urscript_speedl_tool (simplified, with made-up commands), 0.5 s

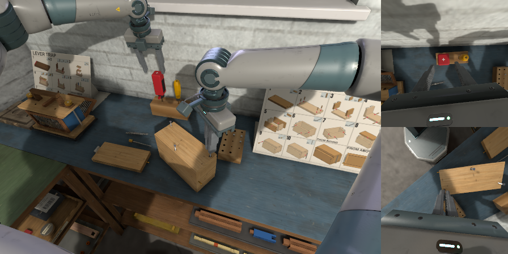R 44 454 368, 0 100 1, -46 -1 89, 6. L -168 381 733, 5 97 23, 98 0 -20, 66. Base. Camera 636, -3 70 71, 100 4 0

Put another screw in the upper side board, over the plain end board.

right: speedl(in_tool([0.000, -0.002, 0.018, 0.00, 0.00, 0.00]), a=5)
right: rq_move(255)
left: speedl(in_tool([0.000, 0.000, 0.000, 0.00, 0.00, 0.00]), a=5)
left: rq_move(124)
set_base([0.000, 0.000, 0.000])
